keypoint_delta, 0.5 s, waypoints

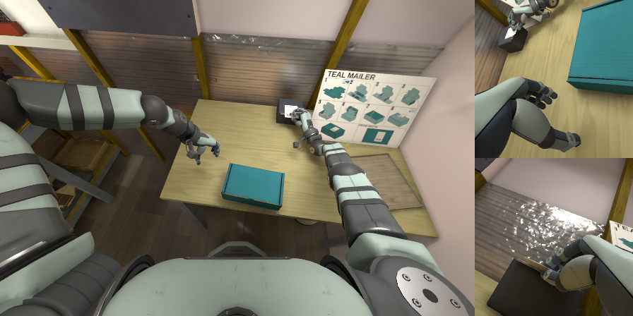R 262 585 603, -47 42 78, 8 -86 51, 0, tips 13 35 103, 19 44 106, 4 50 105, -10 53 102. L -107 522 326, -11 97 -23, -75 -24 -62, 62, tips 13 -2 104, 17 -76 106, 3 -76 105, -11 -77 102. Base. Head 0 58. Camera 1522, 0 85 53, 100 0 0

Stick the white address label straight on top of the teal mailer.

R498481494501507496501500501t501511496i498489495m500495498r500500500 L500500500504501503497499498t500500500i500500500m500501500r500501500 B500500500
